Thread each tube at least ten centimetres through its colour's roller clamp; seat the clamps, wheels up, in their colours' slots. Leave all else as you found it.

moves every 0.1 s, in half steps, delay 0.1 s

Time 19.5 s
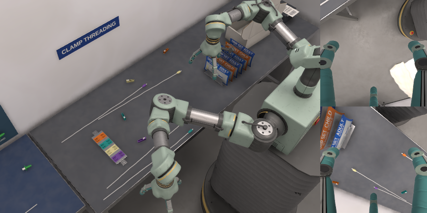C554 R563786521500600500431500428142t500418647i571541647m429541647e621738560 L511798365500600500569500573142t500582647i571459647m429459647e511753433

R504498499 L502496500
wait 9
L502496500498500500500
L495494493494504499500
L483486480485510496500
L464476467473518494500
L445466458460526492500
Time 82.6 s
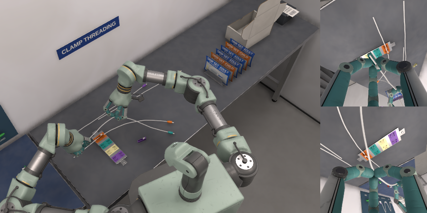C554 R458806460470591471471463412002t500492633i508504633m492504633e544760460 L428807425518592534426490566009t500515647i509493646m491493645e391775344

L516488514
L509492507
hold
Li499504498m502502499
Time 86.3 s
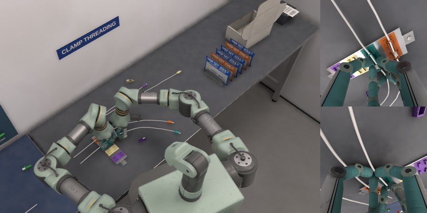C554 R457842458478595479468473409007t500488633i510506633m490506632e539777456 L447837446506600506431500573009t500515647i509493646m491493645e409782381

L499500496491500509500
L502500498488500514500
L504500499488500512500
hold
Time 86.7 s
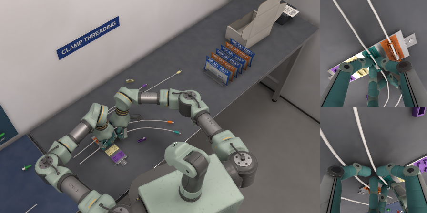C554 R457842458478595479468473409013t500486633i512507633m488508633e539777456 L446838446500600501431500573008t500515647i508493646m491493645e411779385

hold
hold
hold
hold
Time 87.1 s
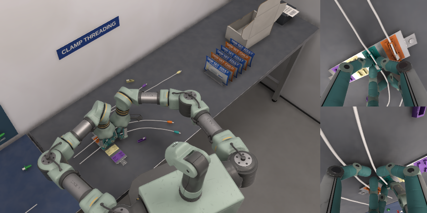C554 R457842458478595479468473409013t500486633i512507633m487508633e539777456 L446838446499600499431500573008t500515647i508493646m492493645e412778386

Lt500498499i499501500m501501500
Lt500501500i500500501m500501500
Lt500501500i501499500m499499500
Lt500502500i503499500m497498500
Lt500503499i504498499m496497500
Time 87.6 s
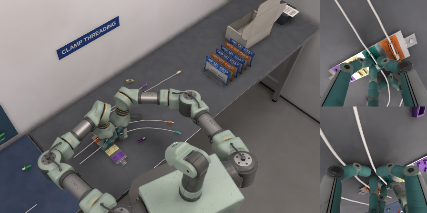C554 R457842458478595479468473409013t500486633i512507633m487508633e539777456 L446838446499600499431500573010t500517647i508493646m491493645e412779386

Lt500504500i505498500m495497501
L502498500t500503500i505498501m495497501
Lt500501500i505498501m495497501
Li505498502m496498502
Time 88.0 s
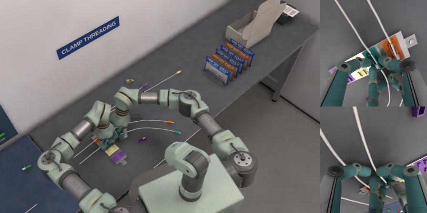C554 R457842458478595479468473409013t500486633i512507633m487508633e539777456 L446838446499600499431500573016t500520647i511492645m489492644e412779386

Lm497498502
Li504498501
Li504498501m497499501
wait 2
R511490508 L502484498
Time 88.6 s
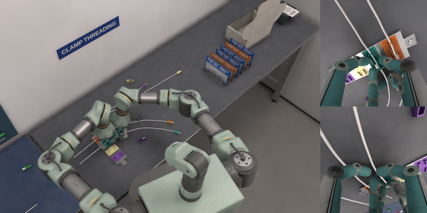C554 R457842458478595479468473409013t500486633i512507633m487508633e539777456 L446838446499600499431500573021t500520647i515490645m486490645e412778386

R521480521 L502466498500496500500i501499502m497499502
R536466539 L502448500502474502500i501499501m499500501
R548456551 L504444499502448502500i500501500
R556450560 L504458499502418502500t500499500m500501500
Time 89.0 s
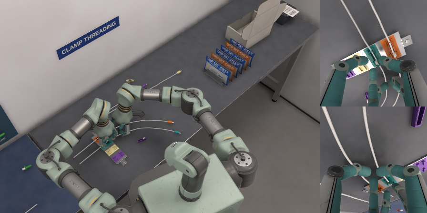C554 R461839463478595479468473409013t500486633i512507633m487508633e541776458 L446833446498600499426500567024t500520647i516489647m484490646e411776386

R561448565 L502474498502398500500
R571446566501504496500 L502488498502386500500
R581444564505510493500 L502492498502382500500m499500500e504518499
R594442560506516489500 L502492498502380500500e505506505
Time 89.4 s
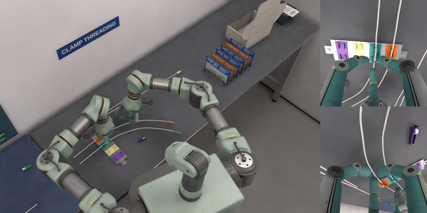C554 R473829476479596481466474410013t500486633i512507633m487508633e552768463 L446828446499600499400499504022t500519647i516490646m484490646e411777386

R604442559508520487500 L502492500502380500500e500496502
R609440560508524485500 L502490500502382500500e503500504
R611440560510524484500 L502492498502388500500i501500500e502502502
R610440558510524486500 L502494498502402500500e502504502
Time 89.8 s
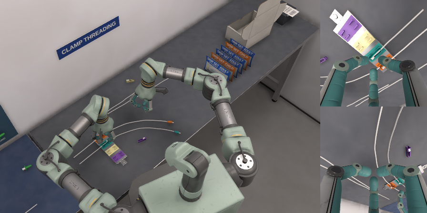C554 R490820485484598487454481413013t500486633i512507633m487508633e563761465 L446827446499600500417499444023t500519647i516490646m483490646e411777386

R610442558512524486500 L500494498502420500500
R610442558512524486500 L500496498500444500500
R608442558512524486500 L502496498500466500500
R604444555510524488500 L502496498500484500500
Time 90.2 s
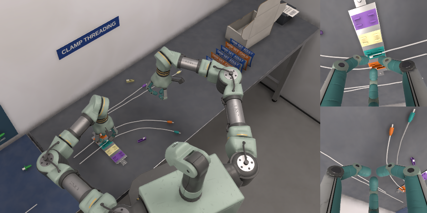C554 R509810496491599496441491420013t500486633i512507633m487508633e576752466 L446827446499600500450500413023t500519647i517490646m483490646e411778386

R597448552511522490500
R581454542509518493500 L500498498500498500500
R563464531507514493500 L500498498
R540476520505510495500
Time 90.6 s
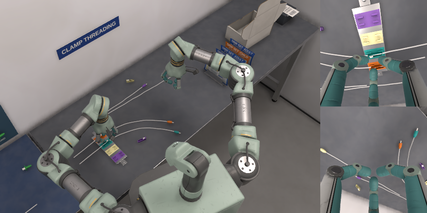C554 R526801506496600503430499429013t500486633i512507633m487508633e587745464 L446827446499600500454500411023t500519647i517490646m483490646e411778386

R524486510503506495500
R511492504
hold
hold
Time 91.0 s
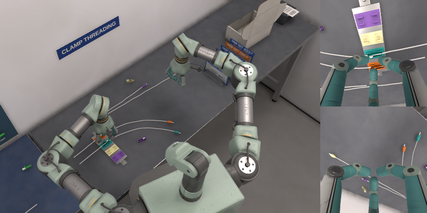C554 R530800508498600504428502431013t500486633i512507633m487508633e588743464 L446827446499600500454500411023t500519647i517490646m483490646e411778386

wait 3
R499496496 L499498496
R497496496
L497498496
hold
hold
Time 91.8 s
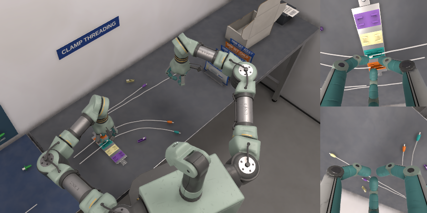C554 R529800508499600504428502431013t500486633i512507633m487508633e588743464 L446827446499600500454500411023t500519647i517490646m483490646e411778386

hold
hold
B502495498
B507487495
B512477491
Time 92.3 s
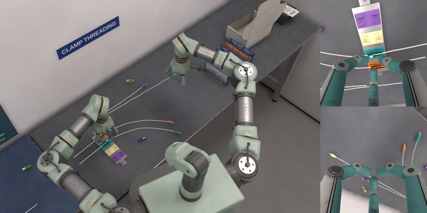C554 R530799508499600505428502431013t500486633i512507633m487508633e588743464 L447827446500600500454500411023t500519647i517490646m483490646e412778386

B516468487
B520459483
B523452481
L504496497 B526446479
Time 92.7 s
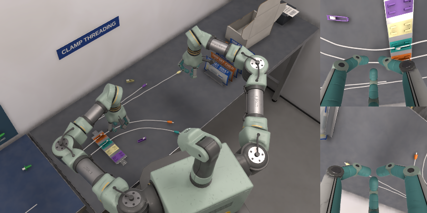C554 R550800524499600504425502434013t500486633i512507633m487508633e607743477 L464827466500600500450500414023t500519647i517490646m483490646e427778408

R501496496 B528442477
B529439475
B530437474
B530436474
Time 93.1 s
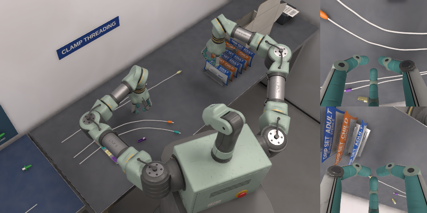C554 R577800541499600504421502439013t500486633i512507633m487508633e626743489 L487827489500600500444500417023t500519647i517490646m483490646e443778429

B530438475
B528441476
B526446478
B523452481
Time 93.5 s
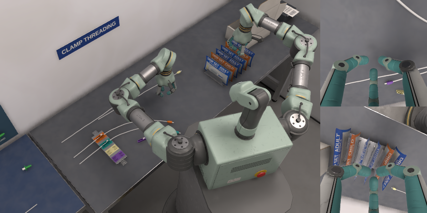C554 R613800562499600504416502446013t500486633i512507633m487508633e662743507 L520827517499600500438499422023t500519647i517490646m483490646e473778464

B520460484
B516468487
B512476490
B507486494
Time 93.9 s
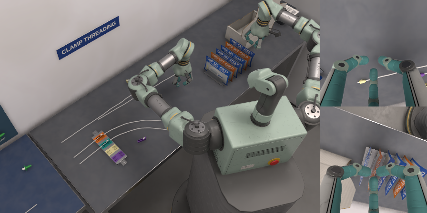C554 R632800571499600504414502449013t500486633i512507633m487508633e678743514 L536827530499600500435499424023t500519647i517490646m483490646e488778479

hold
hold
hold
hold
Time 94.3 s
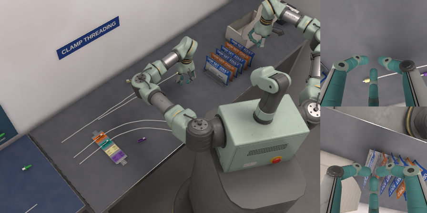C554 R632799571500600505414502449013t500486633i512507633m487508633e680743515 L537827530500600500435500424023t500519647i517490646m483490646e489778480

hold
hold
hold
hold
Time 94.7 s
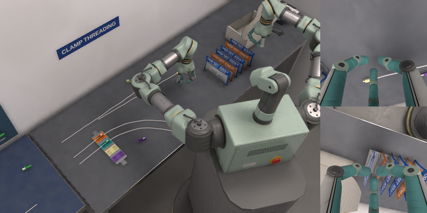C554 R633800571499600504414502449013t500486633i512507633m487508633e680743515 L538827531499600500435500424023t500519647i517490646m483490646e490778480

hold
hold
hold
L492498499500496500500
L480498501500492500500
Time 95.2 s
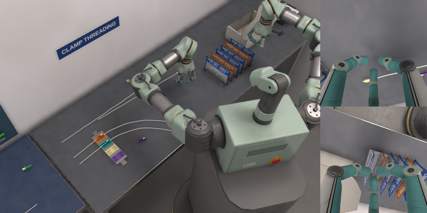C554 R633800571500600504414502449013t500486633i512507633m487508633e680743515 L538827530499600500435500424023t500519647i517490646m483490646e489778480

L460500504500484500500
L439502510500478500500
L411504514500468500500
L391506517502460500500
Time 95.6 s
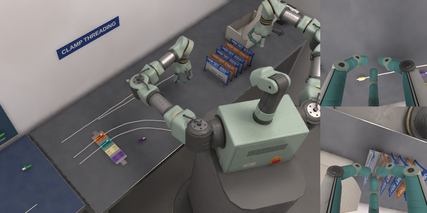C554 R633800571499600504414502449013t500486633i512507633m487508633e680743515 L532827532499600500441499419023t500519647i517490646m483490646e487778478

L376506519502452500500
L370506520500450500500
L368504523500448500500
L368506523500448500500
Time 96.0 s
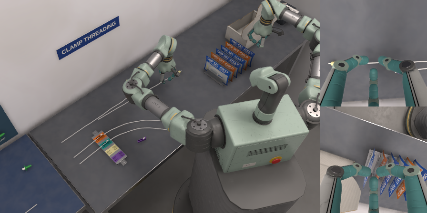C554 R633800571500600504414502449013t500486633i512507633m487508633e680743515 L509829536500600500468500405023t500519647i517490646m483490646e479778472

L366506523502448500500
L368506521500450500500
L374506520500452502500
L387504518500456502500
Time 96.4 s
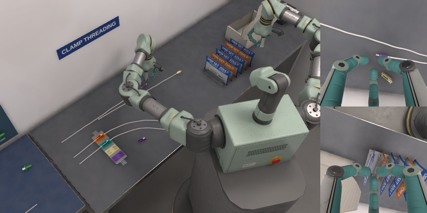C554 R633800571500600504414502449013t500486633i512507633m487508633e680743515 L485830540501600499498499400023t500519647i517490646m483490646e478777470

L411504514502466502500
L434502508502474502500
L458500505500484502500
L474496502500490500500
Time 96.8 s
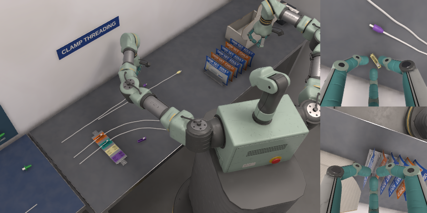C554 R633800571500600504414502449013t500486633i512507633m487508633e680743515 L470832543500600500519500402023t500519647i517490646m483490646e480775473

L488496500500494500500
hold
hold
L502498498
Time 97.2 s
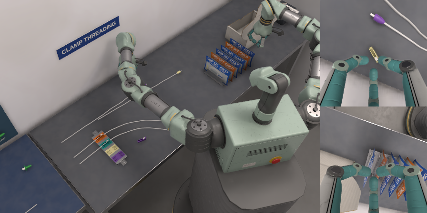C554 R633800571500600504414502449013t500486633i512507633m487508633e680743515 L467831543501600500522500403023t500519647i517490646m483490646e480774474

hold
hold
L501508496500502502500
L501522496502504502500
L501532496
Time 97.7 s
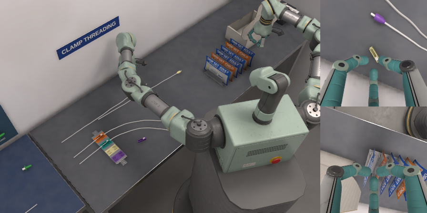C554 R633800571500600504414502449013t500486633i512507633m487508633e680743515 L467832544500600500522500402023t500519647i517490646m483490646e481776474

L501534496
L502530498
L501524496
L502512498
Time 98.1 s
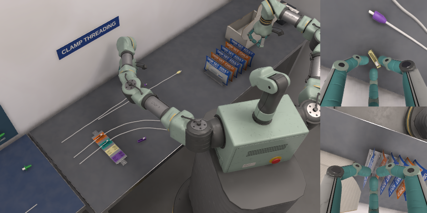C554 R633800571500600504414502449013t500486633i512507633m487508633e680743515 L467838543500600500521500402023t500519647i517490646m483490646e481778473

L501504496
hold
hold
hold
hold
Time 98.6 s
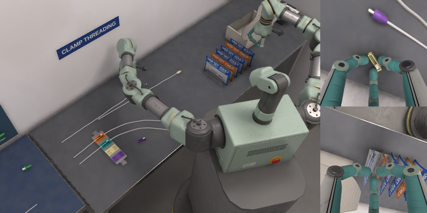C554 R633800571500600504414502449013t500486633i512507633m487508633e680743515 L467840544500600501521501402023t500519647i517490646m483490646e481779473

hold
L503496495
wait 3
Lt500495500i497502500m503502500
Li496502500m504502500
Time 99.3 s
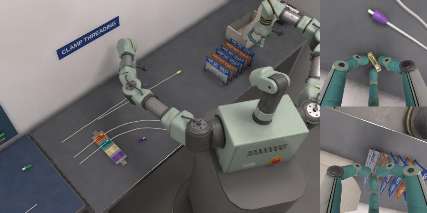C554 R633800571500600504414502449013t500486633i512507633m487508633e680743515 L467840543500600501521501402023t500519647i517490646m483490646e481779473

Lt500494499i496502500
Lt500494500i496503500m504502500
Lt500499500i496503500m500501500
Li498502500m499500500
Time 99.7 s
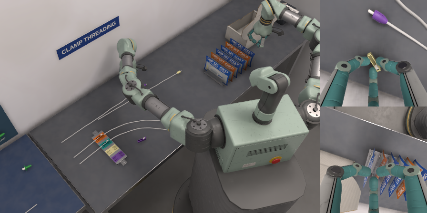C554 R633800571500600504414502449013t500486633i512507633m487508633e680743515 L467840543500600501521501402014t500514647i513491647m487491647e481779473

Lt500495498i497503498m504504498
Lt500494497
hold
Lm502503499
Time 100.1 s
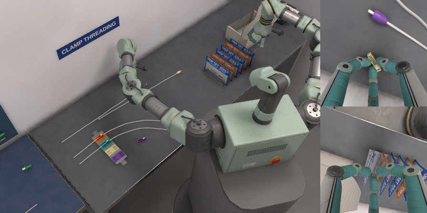C554 R633800571500600504414502449013t500486633i512507633m487508633e680743515 L467840543500600501521501402011t500514647i511492646m489492646e481779473

Lt500495498i498503498m502503499
hold
hold
L502480498
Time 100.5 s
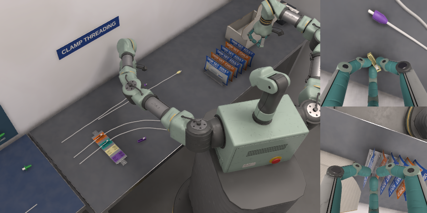C554 R633800571500600504414502449013t500486633i512507633m487508633e680743515 L467840543500600501521501402010t500514647i510492645m490492646e481779473

L503460495500504500500
L516436487500518498500
L532424475501540494500
L558428457504570489500
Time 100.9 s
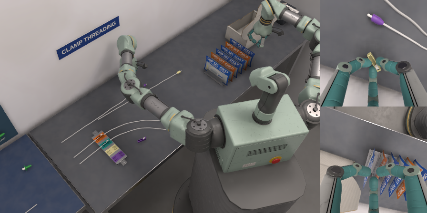C554 R633800571500600504414502449013t500486633i512507633m487508633e680743515 L470832542501600501511500401010t500514647i510492645m490492646e478775471

L576442444508598485500
L591456433511614482500
L594462431513620482500
L596464430517622481500
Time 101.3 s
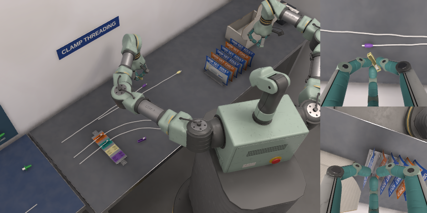C554 R633799571500600504414502449013t500486633i512507633m487508633e680743515 L482824533510599503459507409010t500514647i510492645m490492646e470774463

L596462430522622482500
L596462430525622482500
L597462432530620483500
L597462432534618485500
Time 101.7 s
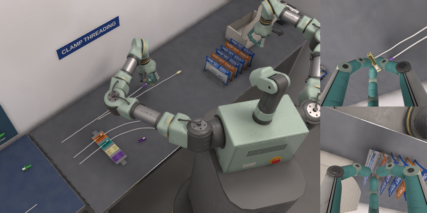C554 R633800571500600504414502449013t500486633i512507633m487508633e680743515 L501817520524597505408524470010t500514647i510492645m490492646e463773452

L597464432536616484500
L596462430540616486500
L594462431544614485500
L595462433548612486500
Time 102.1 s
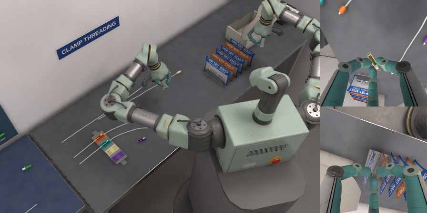C554 R633800571500600504414502449013t500486633i512507633m487508633e680743515 L516811510534594506411530534010t500514647i510492645m490492646e461773448

L593464433551610488500
L589466435551604488500
L580468441547592491500
L562474456539570492500
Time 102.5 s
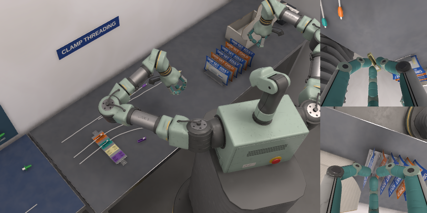C554 R633800571500600504414502449013t500486633i512507633m487508633e680743515 L532805499545589507454516587010t500514647i510492645m490492646e460773445

L544482469527548494500
L529488479517530495500
L518492485512520496500
L511494492
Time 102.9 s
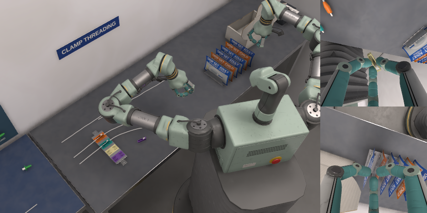C554 R633800571500600504414502449013t500486633i512507633m487508633e679743515 L540802493551586508482501598010t500514647i510492645m490492646e460774445

hold
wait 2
L500498498500500500500
hold
B499504504
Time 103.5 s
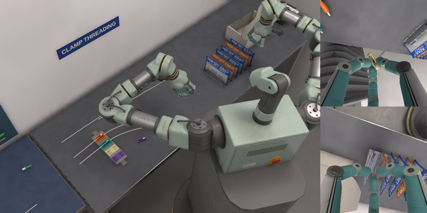C554 R633800571500600504414502449013t500486633i512507633m487508633e679743515 L540802493552585508485500599010t500514647i510492645m490492646e460774445

B495514517
B490529535
L491498491 B485542551
B481551562
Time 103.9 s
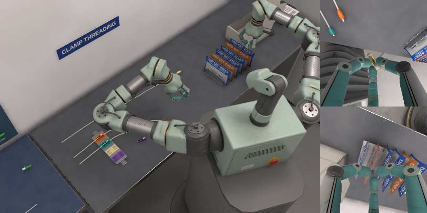C554 R617800570498600504417501444013t500486633i512507633m487508633e669743516 L529802485550586511478500598010t500514647i510492645m490492646e453774435

B479554566
B481551562
B484543552
B489530538
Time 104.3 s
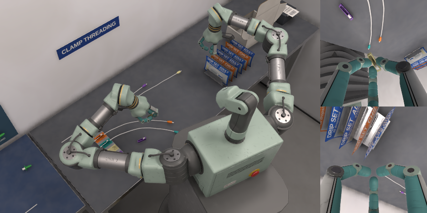C554 R565799555499600505429503430013t500486633i512507633m487508633e630743514 L495802456548585521461500592010t500514647i510492645m490492646e432774395

Li500502500 B494515520
B498509512
B500516519
B500531536
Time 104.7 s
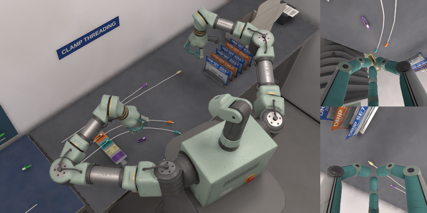C554 R552800551498600504434501425013t500486633i512507633m487508633e614744511 L488802447546586523455500589010t500514647i510492646m490492646e425774378

B499546551
B497555560
B497557563
B497553559
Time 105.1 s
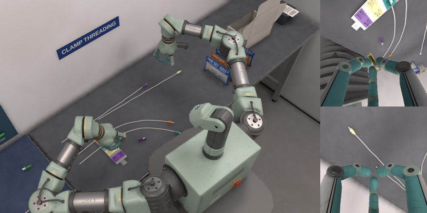C554 R508799534498600504446502416013t500486633i512507633m487508633e582743507 L461802423543585530442500581010t500514647i510492646m490492646e414774348

B498544550
B498531536
B499516519
hold
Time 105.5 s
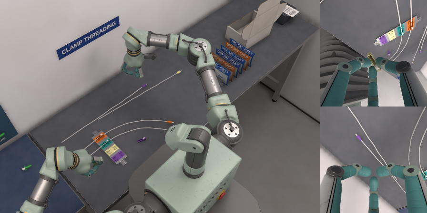C554 R476799516498600504457502410013t500486633i512507633m487508633e549743497 L444802399538585536432500573010t500514647i510492646m490492646e405774317

hold
hold
hold
hold
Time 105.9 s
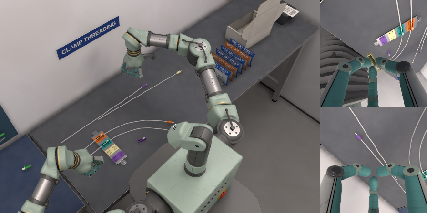C554 R477800517497600503457501410013t500486633i513507633m487508633e547743496 L445802400538585535432500573010t500514647i510492646m490492646e405774315

hold
hold
hold
R504508499 Li498503499
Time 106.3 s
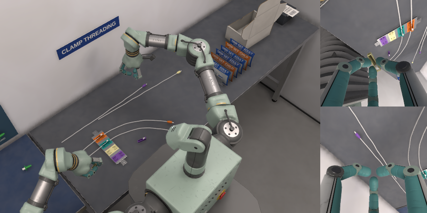C554 R476799516497600504458502409013t500486633i512507633m487508633e546743496 L444802399538585536432500573010t500514647i510492646m490492646e405774314

R502520500
R502540498
R502558500
R504580499500502500500
